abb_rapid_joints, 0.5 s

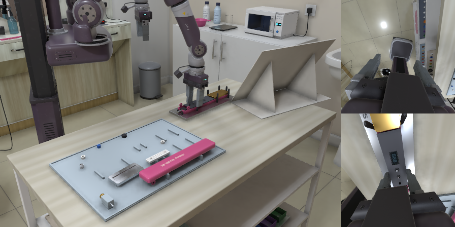R joints 16 36 54 66 -3 26 -36, 434 -300 40, -3 -1 -100, 39 -92 0, 45. L joints -16 15 8 131 0 25 16, 333 108 236, 0 0 -100, 0 -100 0, 94. Torso joints 821. Base. Camera -70 -1414 572, 30 85 -43, 94 -34 0
T_ROB_R: MoveAbsJ [15.8,36.2,53.8,65.8,-3.0,25.6,-35.8], vmax, fine, tool0;
T_ROB_R: g_MoveTo 45.4;
T_ROB_L: MoveAbsJ [-16.5,15.0,8.4,131.3,0.0,25.3,16.5], vmax, fine, tool0;
T_ROB_L: g_MoveTo 94.0;
Set_torso [820.9];
Set_base [0.0,0.0,0.0];

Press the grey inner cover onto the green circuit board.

T_ROB_R: MoveAbsJ [15.7,36.4,53.8,65.7,-3.0,25.6,-35.8], vmax, fine, tool0;
T_ROB_R: g_MoveTo 60.4;
